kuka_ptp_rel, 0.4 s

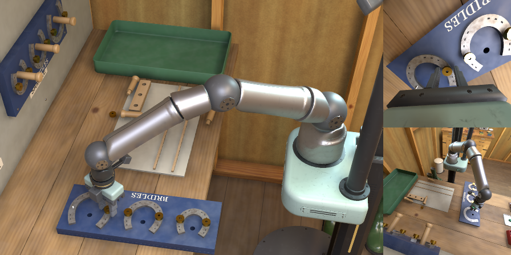R joints -30 59 -1 57 1 64 -34, 634 341 52, 0 0 -100, -89 45 0, 34. Torso joints 522. Base. Camera 193 1322 1373, 14 -71 -69, -98 -19 0

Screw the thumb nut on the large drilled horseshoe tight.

PTP_REL {A1 4.47, A2 0.40, A3 9.77, A4 -0.06, A5 -9.61, A6 0.43, A7 -42.84}
